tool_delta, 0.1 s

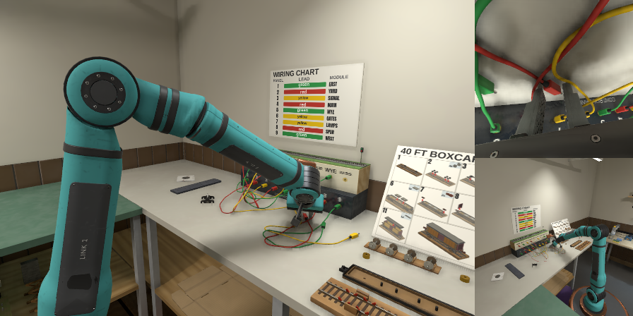R 236 396 900, 20 71 68, -96 0 29, 24. Camera 417, 0 21 98, 100 0 0

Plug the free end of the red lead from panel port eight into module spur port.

R500500500500500500476
